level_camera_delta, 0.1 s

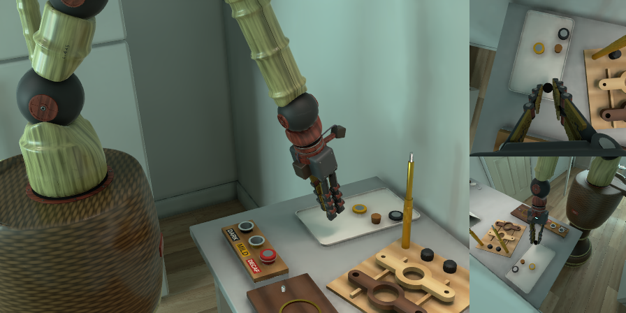R 161 738 1150, 25 95 18, 58 0 -81, 22. Camera 1584, -4 46 89, 100 8 0

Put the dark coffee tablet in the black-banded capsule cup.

R446488505498498502499
